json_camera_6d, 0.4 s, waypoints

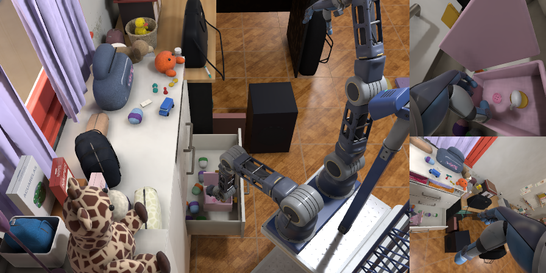R 387 -379 1265, 4 64 77, -69 -54 48, 81, tips 13 -10 103, 18 89 104, 3 90 105, -11 90 102. L 49 329 2049, 3 64 77, 68 55 -48, 22, tips 14 -15 91, 13 -64 92, 5 -36 62, -8 -34 55. Camera 1885, -3 -63 -77
{"right": {"position": [0.387, -0.379, 1.265], "rotation": [-0.725, 0.547, -0.418, -0.687, -0.545, 0.480], "gripper": 0.081, "thumb": [0.013, -0.010, 0.103], "index": [0.018, 0.089, 0.104], "middle": [0.003, 0.090, 0.105], "ring": [-0.011, 0.090, 0.102]}, "left": {"position": [0.049, 0.329, 2.049], "rotation": [0.729, -0.542, 0.418, 0.684, 0.550, -0.479], "gripper": 0.022, "thumb": [0.014, -0.015, 0.091], "index": [0.013, -0.064, 0.092], "middle": [0.005, -0.036, 0.062], "ring": [-0.008, -0.034, 0.055]}}

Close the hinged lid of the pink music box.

{"right": {"position": [0.387, -0.379, 1.266], "rotation": [-0.725, 0.548, -0.418, -0.688, -0.545, 0.479], "gripper": 0.081, "thumb": [0.013, -0.010, 0.103], "index": [0.018, 0.089, 0.104], "middle": [0.003, 0.090, 0.105], "ring": [-0.011, 0.090, 0.102]}, "left": {"position": [0.046, 0.269, 1.987], "rotation": [0.730, -0.542, 0.416, 0.682, 0.545, -0.487], "gripper": 0.041, "thumb": [0.013, -0.002, 0.099], "index": [0.013, -0.077, 0.101], "middle": [0.005, -0.036, 0.062], "ring": [-0.008, -0.034, 0.055]}}
